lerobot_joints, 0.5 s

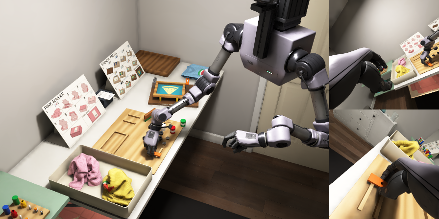R joints 14 13 56 45 -45 -56, 496 -326 33, 0 0 -100, 86 51 0, 21, tips 15 31 124, 22 66 125, 5 68 125, -11 40 61, -27 37 55. L joints -9 30 136 64 -57 -25, 434 181 412, 35 -41 -84, -54 65 -54, 40, tips 15 -19 124, 23 -74 126, 5 -74 125, -11 -40 66, -27 -38 59. Torso joints 763. Base. Camera 1360 927 1450, -49 -65 -59, -80 59 1
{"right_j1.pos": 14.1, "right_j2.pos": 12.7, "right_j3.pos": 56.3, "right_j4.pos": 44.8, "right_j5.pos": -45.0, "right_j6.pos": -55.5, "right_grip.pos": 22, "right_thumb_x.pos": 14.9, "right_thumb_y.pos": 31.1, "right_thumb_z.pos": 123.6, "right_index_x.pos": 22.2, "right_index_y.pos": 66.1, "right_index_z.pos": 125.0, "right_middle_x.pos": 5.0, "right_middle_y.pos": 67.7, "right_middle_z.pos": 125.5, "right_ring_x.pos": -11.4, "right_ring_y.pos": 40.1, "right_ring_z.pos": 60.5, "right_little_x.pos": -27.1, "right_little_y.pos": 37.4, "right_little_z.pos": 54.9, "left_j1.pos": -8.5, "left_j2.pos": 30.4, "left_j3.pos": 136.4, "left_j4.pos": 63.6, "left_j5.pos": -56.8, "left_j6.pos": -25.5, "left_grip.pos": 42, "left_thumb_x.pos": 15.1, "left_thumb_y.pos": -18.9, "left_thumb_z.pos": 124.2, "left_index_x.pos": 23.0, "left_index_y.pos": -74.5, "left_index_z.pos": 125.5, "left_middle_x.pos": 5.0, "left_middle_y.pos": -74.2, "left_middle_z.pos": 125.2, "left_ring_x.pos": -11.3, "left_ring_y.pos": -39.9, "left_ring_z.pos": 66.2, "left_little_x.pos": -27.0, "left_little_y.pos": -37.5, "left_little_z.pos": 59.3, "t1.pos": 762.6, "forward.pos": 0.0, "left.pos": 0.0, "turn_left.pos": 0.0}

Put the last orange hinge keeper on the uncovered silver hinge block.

{"right_j1.pos": 7.9, "right_j2.pos": 14.7, "right_j3.pos": 76.1, "right_j4.pos": 39.0, "right_j5.pos": -55.1, "right_j6.pos": -42.8, "right_grip.pos": 6, "right_thumb_x.pos": 17.2, "right_thumb_y.pos": 47.6, "right_thumb_z.pos": 118.7, "right_index_x.pos": 21.2, "right_index_y.pos": 56.0, "right_index_z.pos": 122.1, "right_middle_x.pos": 5.0, "right_middle_y.pos": 56.9, "right_middle_z.pos": 121.3, "right_ring_x.pos": -11.4, "right_ring_y.pos": 41.1, "right_ring_z.pos": 57.6, "right_little_x.pos": -27.3, "right_little_y.pos": 39.2, "right_little_z.pos": 51.6, "left_j1.pos": -8.5, "left_j2.pos": 30.4, "left_j3.pos": 136.4, "left_j4.pos": 63.6, "left_j5.pos": -56.8, "left_j6.pos": -25.4, "left_grip.pos": 42, "left_thumb_x.pos": 15.2, "left_thumb_y.pos": -19.7, "left_thumb_z.pos": 124.5, "left_index_x.pos": 23.4, "left_index_y.pos": -73.8, "left_index_z.pos": 125.6, "left_middle_x.pos": 5.0, "left_middle_y.pos": -74.0, "left_middle_z.pos": 125.2, "left_ring_x.pos": -11.5, "left_ring_y.pos": -40.2, "left_ring_z.pos": 66.0, "left_little_x.pos": -27.3, "left_little_y.pos": -37.7, "left_little_z.pos": 59.0, "t1.pos": 762.7, "forward.pos": 0.1, "left.pos": -0.1, "turn_left.pos": 0.0}
